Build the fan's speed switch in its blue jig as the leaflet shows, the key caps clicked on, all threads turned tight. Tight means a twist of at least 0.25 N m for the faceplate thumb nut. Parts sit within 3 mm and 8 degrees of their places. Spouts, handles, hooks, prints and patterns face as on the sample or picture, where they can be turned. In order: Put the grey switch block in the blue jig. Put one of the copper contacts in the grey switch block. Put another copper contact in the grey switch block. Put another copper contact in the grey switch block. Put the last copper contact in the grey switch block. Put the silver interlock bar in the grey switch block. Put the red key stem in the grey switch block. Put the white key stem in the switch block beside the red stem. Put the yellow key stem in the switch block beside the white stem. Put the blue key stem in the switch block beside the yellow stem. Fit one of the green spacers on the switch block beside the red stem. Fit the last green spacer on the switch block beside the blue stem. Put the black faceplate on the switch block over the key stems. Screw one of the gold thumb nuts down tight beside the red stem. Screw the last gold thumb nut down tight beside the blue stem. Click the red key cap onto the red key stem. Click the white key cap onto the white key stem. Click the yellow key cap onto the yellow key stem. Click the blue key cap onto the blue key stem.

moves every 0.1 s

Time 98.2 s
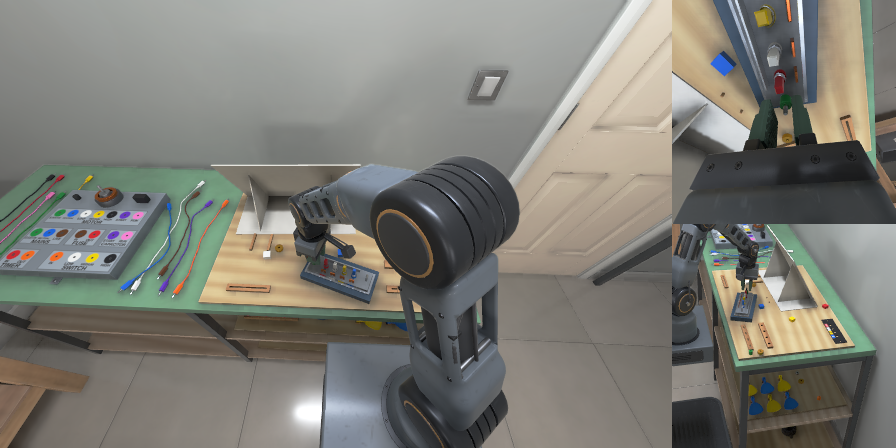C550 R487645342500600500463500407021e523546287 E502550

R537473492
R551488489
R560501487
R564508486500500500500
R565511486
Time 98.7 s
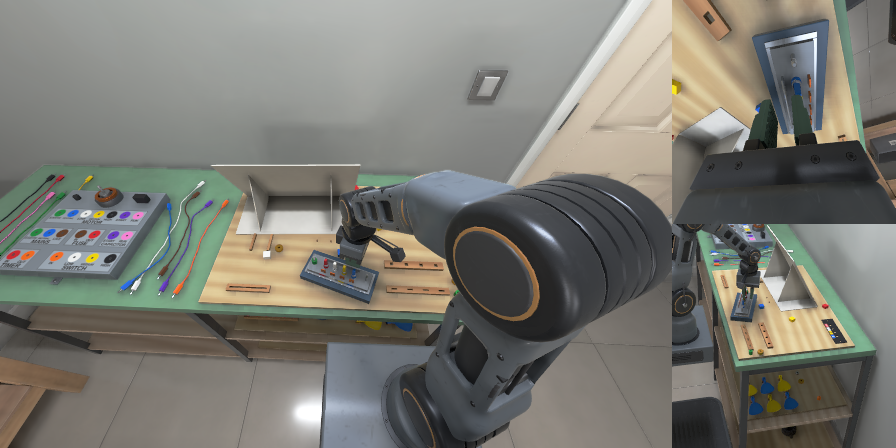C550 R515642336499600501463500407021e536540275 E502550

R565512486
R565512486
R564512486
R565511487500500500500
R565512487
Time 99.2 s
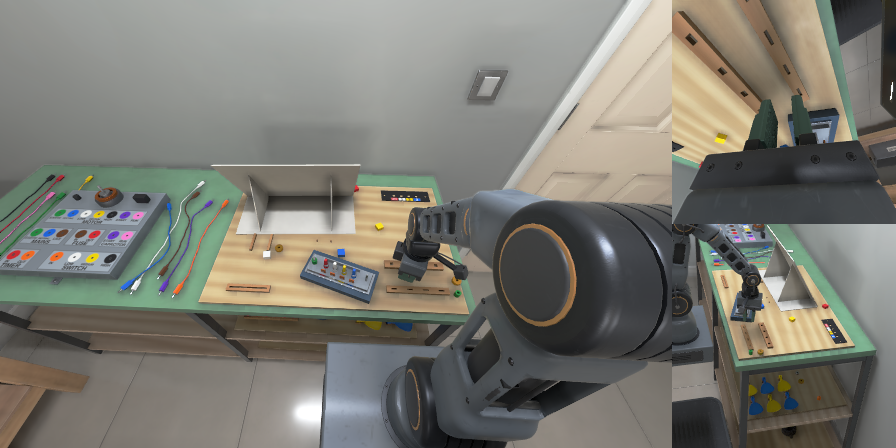C550 R549648329499600501463500407021e542538269 E502550

R565512486
R564512486
R560512487
R553513489
R539513492
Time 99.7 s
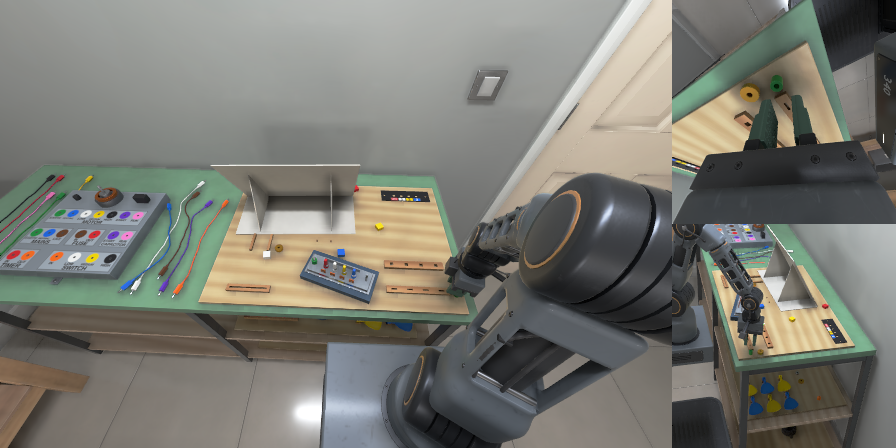C550 R579654322499600501463500407021e550540274 E502550

R524512496
R511508498
hold
R501500500
hold
R500501501
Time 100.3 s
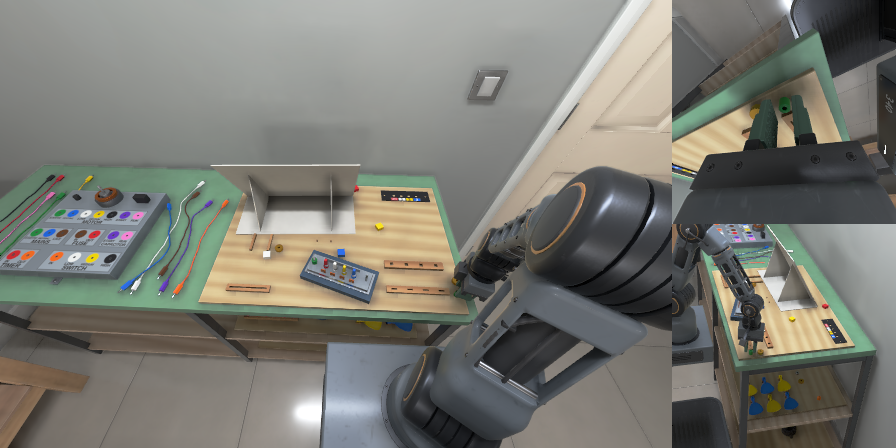C550 R584657321500600501463501407021e554541278 E502550

R500505500
R501510500
R501512500
R501510500
R500507500
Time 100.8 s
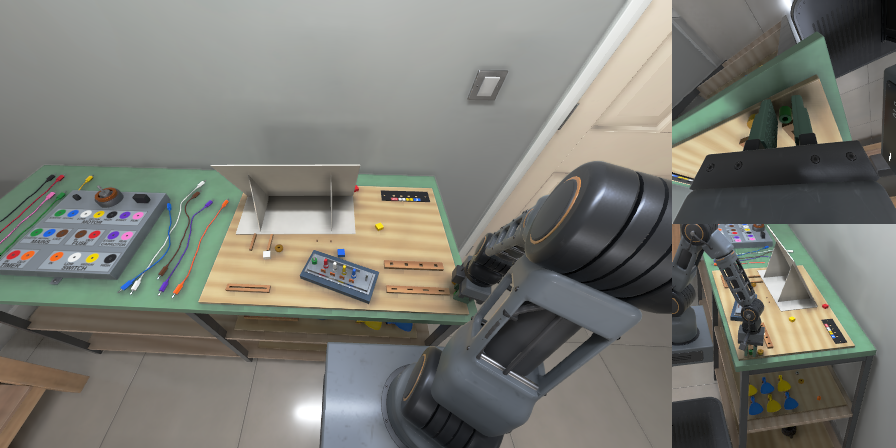C550 R584662321500600501463501407021e557542281 E502550

R500504500
R500502500
hold
R500500500500500500479
hold
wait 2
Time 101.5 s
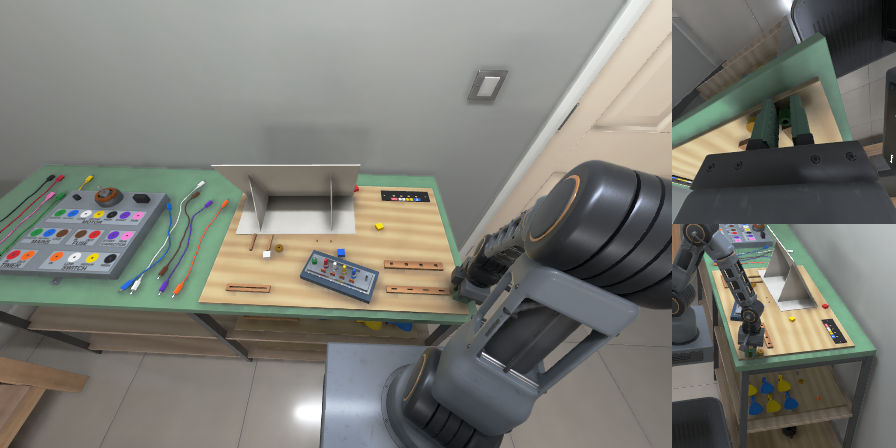C550 R584663321500600501463501407015e557543282 E502550

hold
hold
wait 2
R499492500
R496483500
R484474501
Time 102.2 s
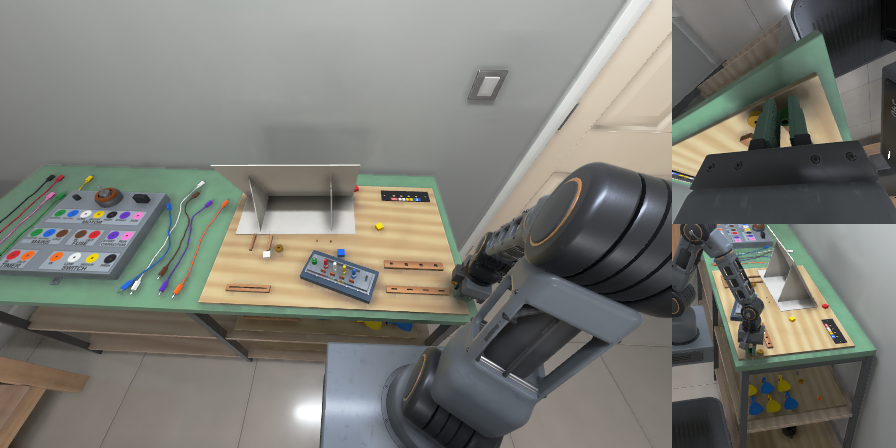C550 R583659322500600501463501407014e555542279 E502550

R469470503
R453474505
R443482506
R438487506
R437489506
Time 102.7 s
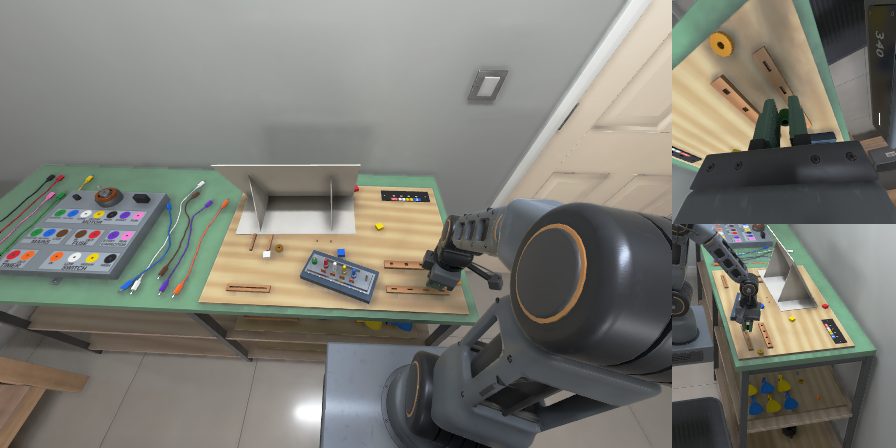C550 R559647324501600501463501407014e544538266 E502550

R436490506
R436491507
R440492506
R447495505
R461499504
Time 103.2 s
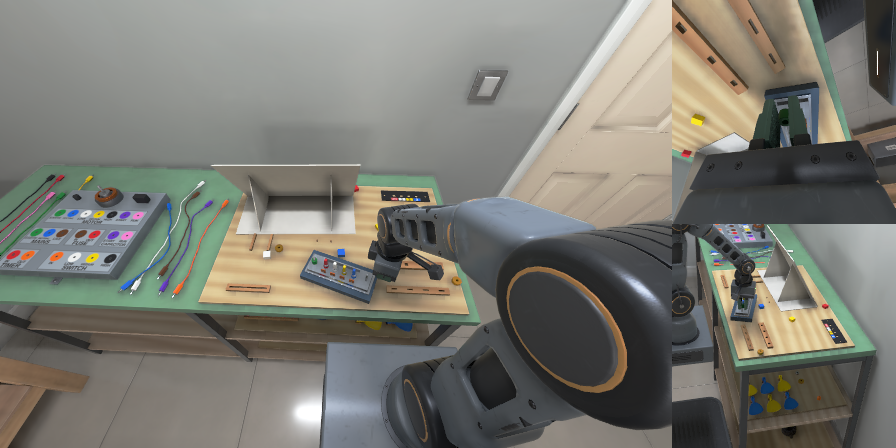C550 R528643327500600501463501407014e541538264 E502550

R476503503
R489504502
hold
hold
hold
R500501500
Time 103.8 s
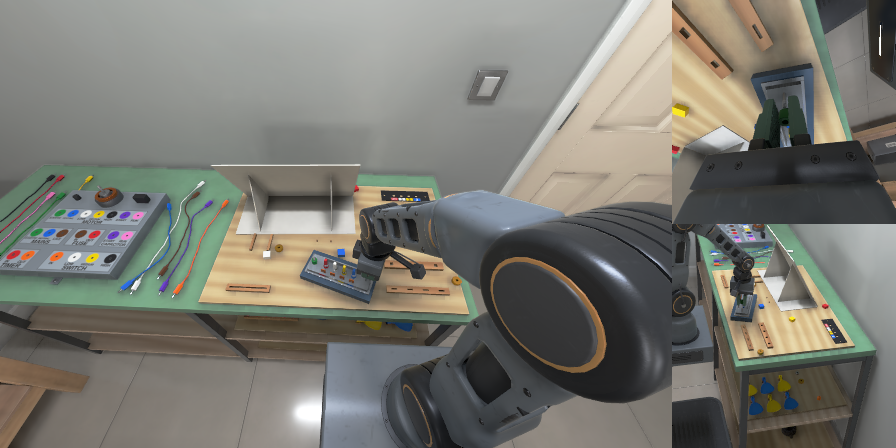C550 R521644328499600501463500407014e540538267 E502550

R501503500
R501505500
R501506500
R500506500
R500506500
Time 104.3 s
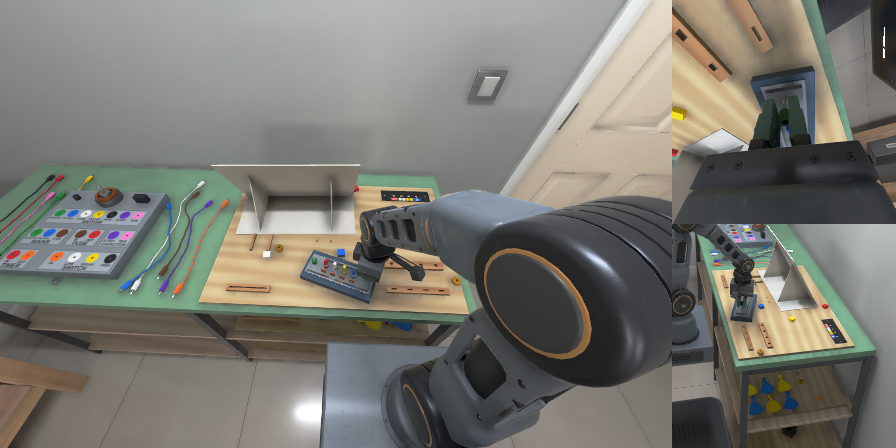C550 R521646328499600501463500407014e539538269 E502550

R500506500
R500506500
R500505500
R500505500
R500506500
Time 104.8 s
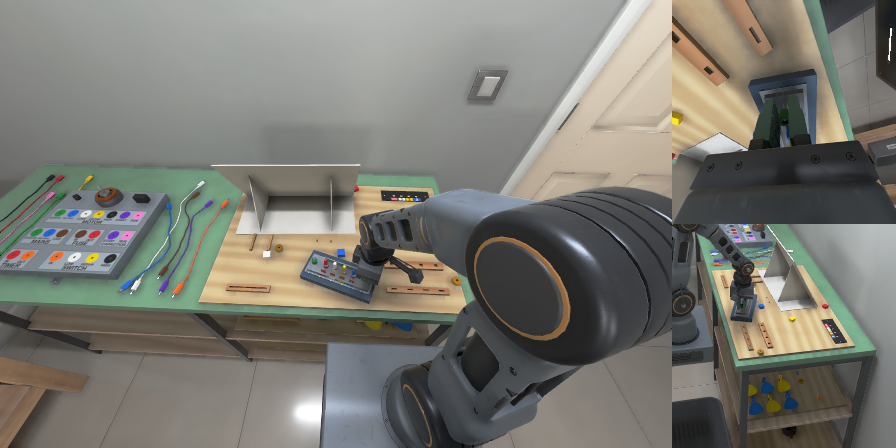C550 R521649328499600501463500407014e538539271 E502550

R500506500
R500506500
R501506500
R501506500
R500505500
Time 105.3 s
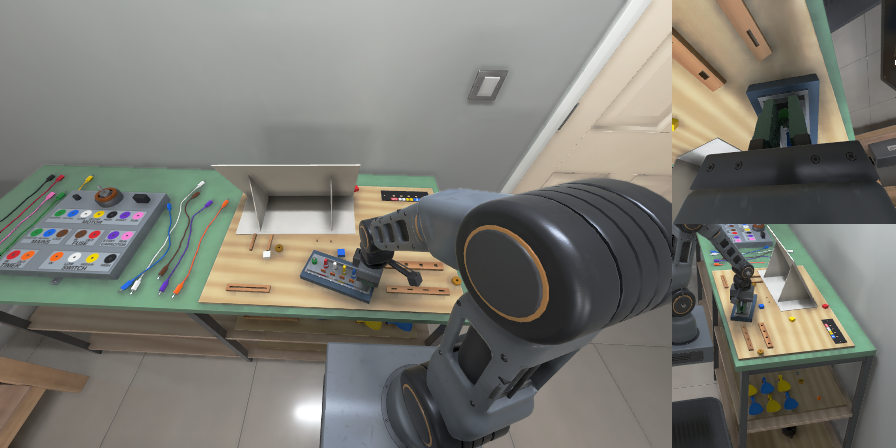C550 R522653328499600501463500407014e537539274 E502550

R500505500
R500503500
hold
hold
R500500500500500499510
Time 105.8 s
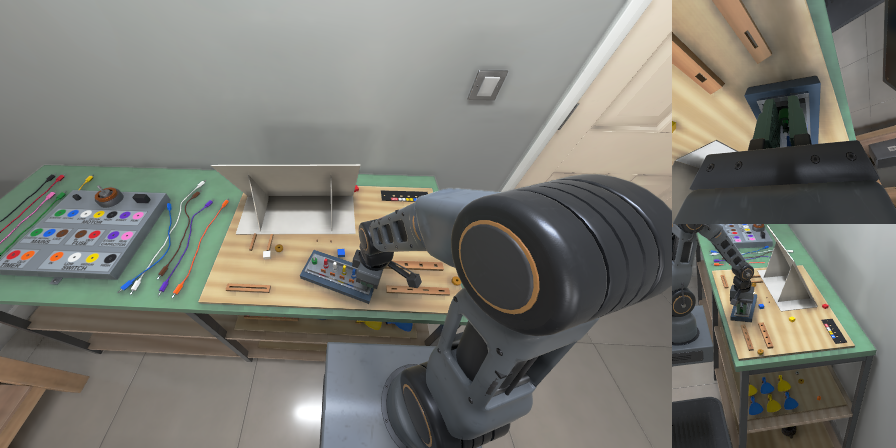C550 R521654328499600501463500407014e537540275 E502550

R500500500500500499508
R500500500500500500500
hold
hold
hold
hold
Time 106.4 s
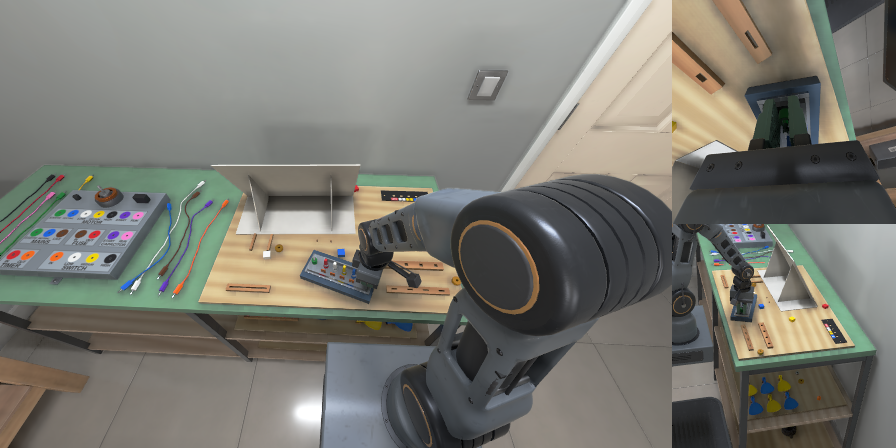C550 R521654328500600501463500407014e537540275 E502550

hold
hold
hold
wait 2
R500493500
R500485501
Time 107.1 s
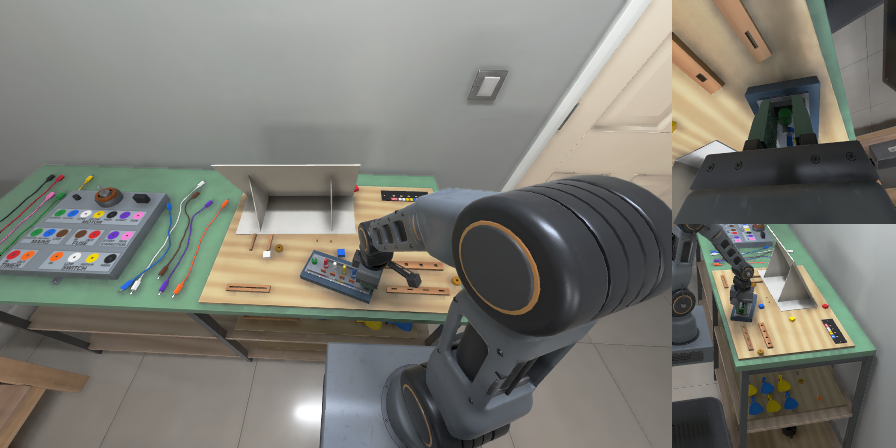C550 R522653328500600500463500407022e537539274 E502550

R501479503
R503477507500500500540
R509483519500499500540
R516492533500498500540
R522502546500496500540
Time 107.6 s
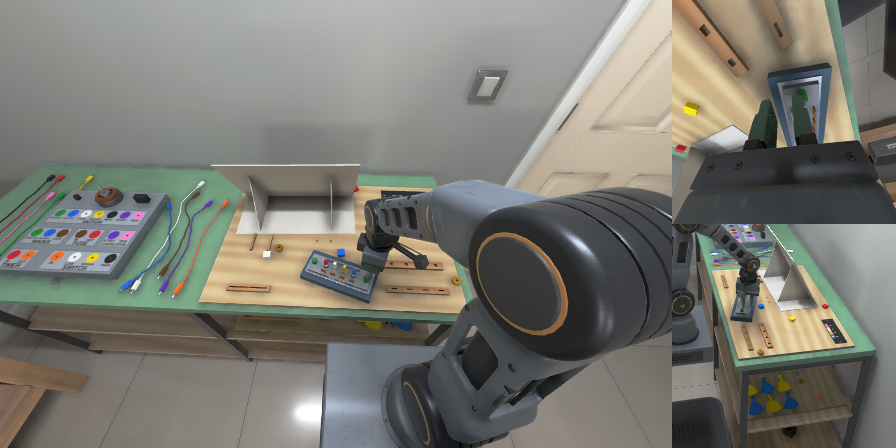C550 R525644336499600501464501407023e539539273 E502550

R525506552500494500540
R527509555500493500532
R527510556500493500500
R527510555500494500500
R527510555501494499500
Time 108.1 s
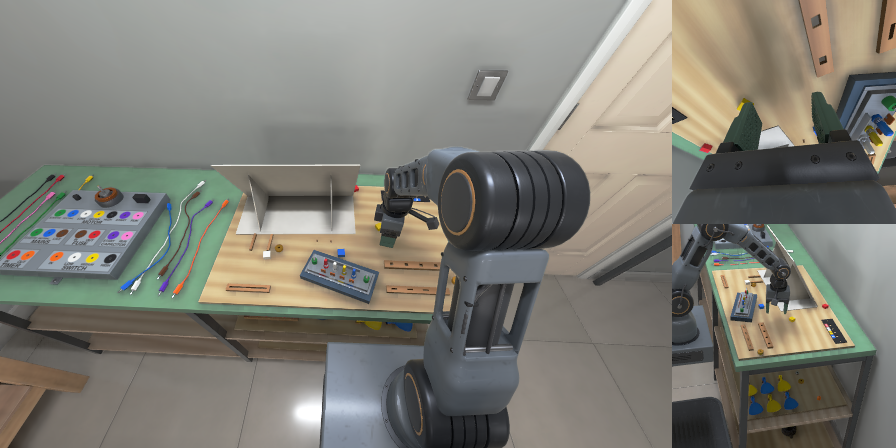C550 R539648364499600500475499403064e541547297 E502550

R527511556501493499500
R527511556501493500500
R527510556501493500500
R526510555501494500500
R526511556500494500500
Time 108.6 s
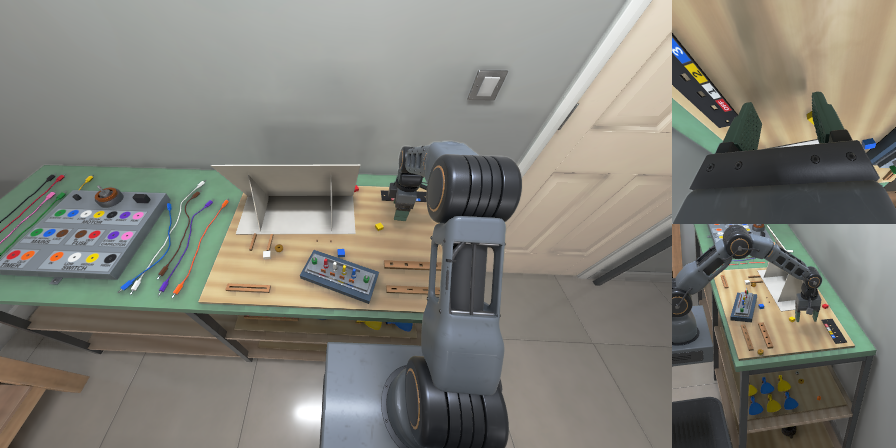C550 R553653393499600500487500401064e547564318 E502550

R526511555500494500500
R523511548501495500500
R519510541501496499500
R514510531501497499500
R509511521
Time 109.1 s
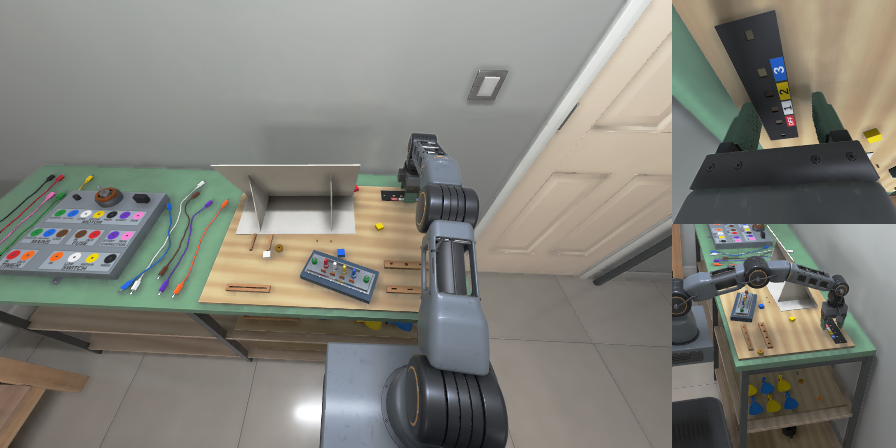C550 R565658416500600500495500400064e552594333 E502550

R505508511
hold
hold
hold
R500501500
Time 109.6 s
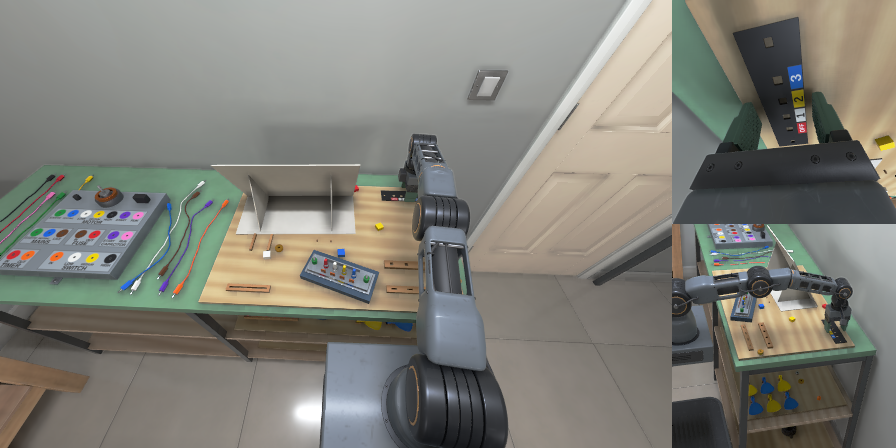C550 R566660419500600501496501400064e553601335 E502550

R500503500
R501506500
R501507500
R501506500
R500504500
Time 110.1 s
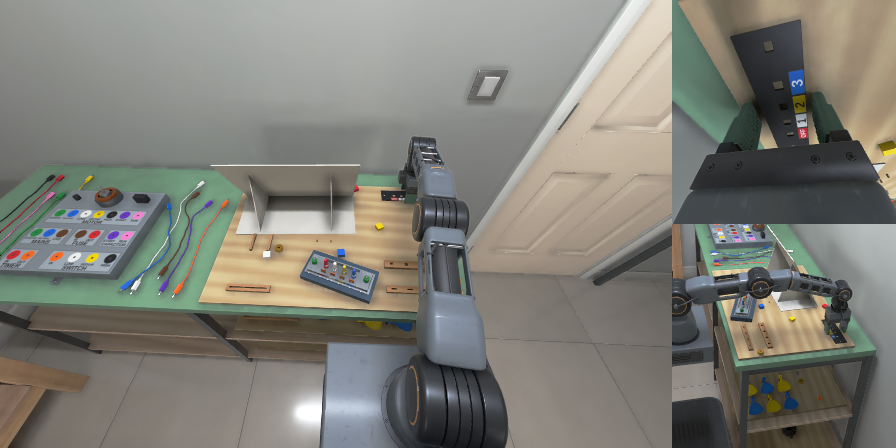C550 R566662419500600501496501400064e553602335 E502550

R500503500
hold
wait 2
R500500500500500500460
R500500500500500500460
R500500500500500500460
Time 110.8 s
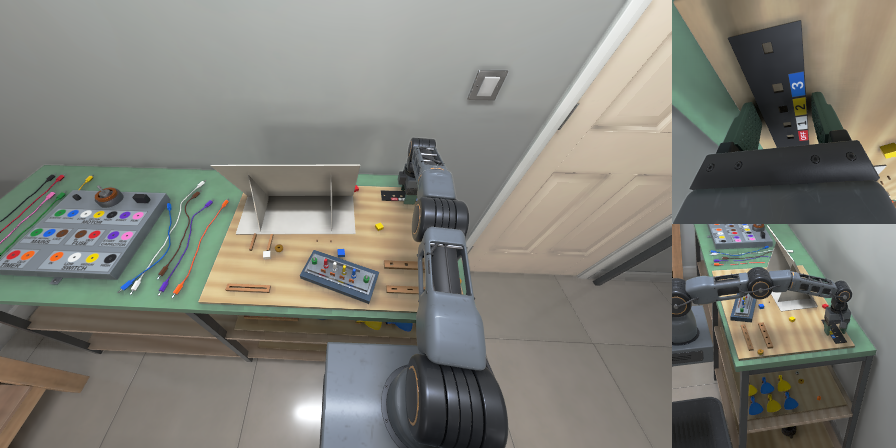C550 R566663419500600501496501400059e553602336 E502550

R500500500500500500460
R500500500500500500490
R500500500500500500490
R500500500500500500490
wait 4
R500495497
R499489493
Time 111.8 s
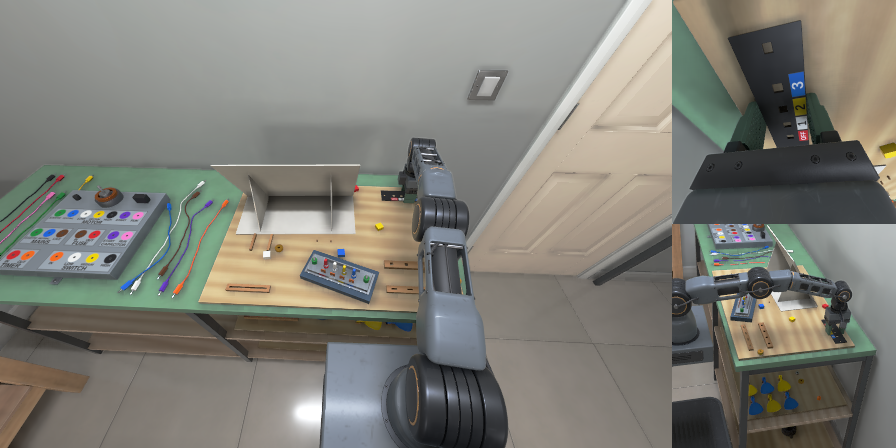C550 R566663418500600501496501400051e553601335 E502550

R498486482500501500500
R496488472500502500500
R495488462500503500500
R493488452500504501500
R491489443499505501500
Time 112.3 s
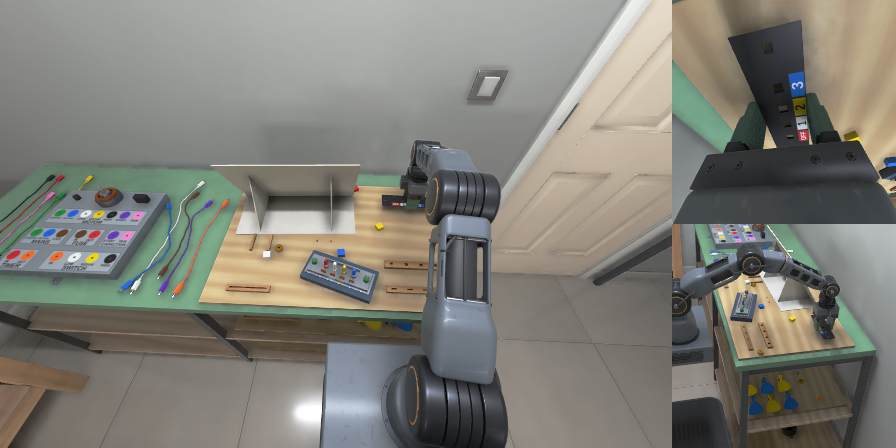C550 R564656403500600502491502400051e552574324 E502550

R487489439499506500500
R482489440499507500500
R477488442499507500500
R471488445498506500500
R465488450498506500500
